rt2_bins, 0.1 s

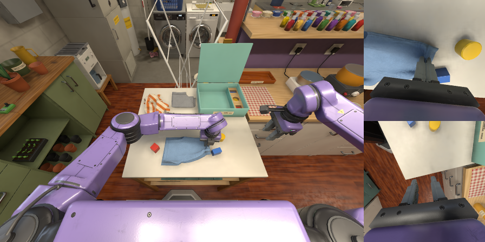R 373 -368 201, 0 0 -100, 100 -7 0, 34. L 405 -137 31, 0 0 -100, -7 -100 0, 5. Base. Head 0 55. Camera 123 0 651, 57 0 -82, 0 -100 0

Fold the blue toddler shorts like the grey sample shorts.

0 128 128 128 128 128 128 163 128 129 133 126 128 127 240 128 128 128 128 128
